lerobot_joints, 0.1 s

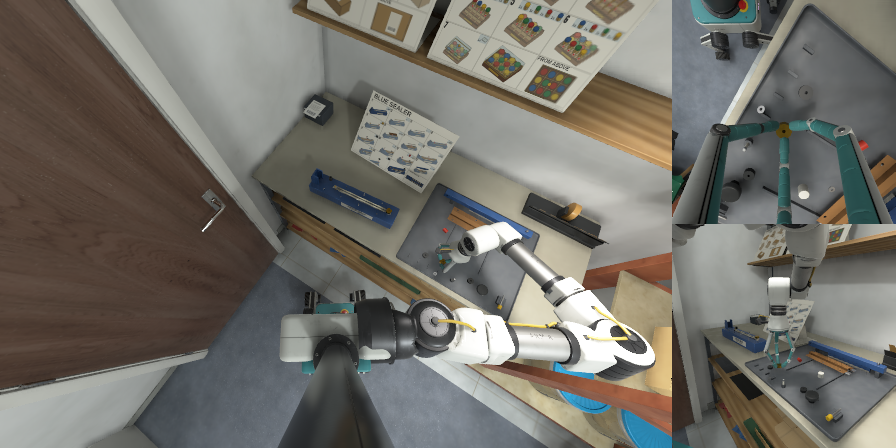R joints 77 102 -103 118 -101 66 -131, 268 -457 54, 0 0 -100, 86 -51 0, 18, tips 0 -15 198, 13 8 198, -14 9 199. Torso joints 405. Base. Camera 39 -14 1104, 36 0 -93, -3 -100 -1
{"j1.pos": 77.4, "j2.pos": 102.2, "j3.pos": -103.1, "j4.pos": 118.4, "j5.pos": -100.8, "j6.pos": 65.8, "j7.pos": -130.9, "grip.pos": 10, "thumb_x.pos": 0.0, "thumb_y.pos": -14.7, "thumb_z.pos": 198.1, "index_x.pos": 12.5, "index_y.pos": 8.0, "index_z.pos": 198.5, "middle_x.pos": -13.7, "middle_y.pos": 8.9, "middle_z.pos": 198.5, "t1.pos": 405.0, "forward.pos": 0.0, "left.pos": 0.0, "turn_left.pos": 0.0}

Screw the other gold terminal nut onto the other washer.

{"j1.pos": 78.6, "j2.pos": 93.2, "j3.pos": -99.6, "j4.pos": 118.5, "j5.pos": -100.4, "j6.pos": 70.6, "j7.pos": -128.1, "grip.pos": 2, "thumb_x.pos": 0.0, "thumb_y.pos": 3.9, "thumb_z.pos": 191.4, "index_x.pos": -10.0, "index_y.pos": -7.4, "index_z.pos": 188.0, "middle_x.pos": 9.3, "middle_y.pos": -6.1, "middle_z.pos": 188.4, "t1.pos": 405.0, "forward.pos": -0.1, "left.pos": 0.0, "turn_left.pos": 0.0}
